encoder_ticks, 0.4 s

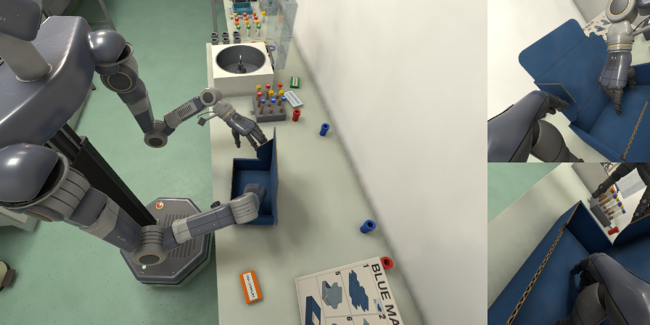R joints 10 28 -26 79 44 -81 -74, 512 -44 15, 22 -1 -97, 5 100 0, 59, tips 12 -4 124, 13 97 126, 6 44 73, -10 40 65, -21 39 59. L joints 18 8 -9 113 42 -72 -38, 487 135 127, 33 -26 -91, -75 51 -42, 96, tips 15 13 123, 21 -101 126, 4 -106 126, -13 -107 121, -27 -101 104. Torso joints 579. Base. Camera 487 -425 838, -2 57 -82, 100 3 0
2165,2370,1751,2944,2549,1129,1205,59,12,-4,124,13,97,126,6,44,73,-10,40,65,-21,39,59,2257,2134,1948,3330,2525,1224,1615,96,15,13,123,21,-101,126,4,-106,126,-13,-107,121,-27,-101,104,579,0,0,2048

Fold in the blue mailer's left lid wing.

2164,2366,1751,2917,2550,1142,1190,59,15,-3,125,15,97,126,6,44,73,-10,40,64,-21,39,58,2145,2057,1862,3338,2240,1512,1856,96,16,12,123,23,-111,122,4,-106,126,-13,-107,122,-28,-104,102,578,0,0,2048
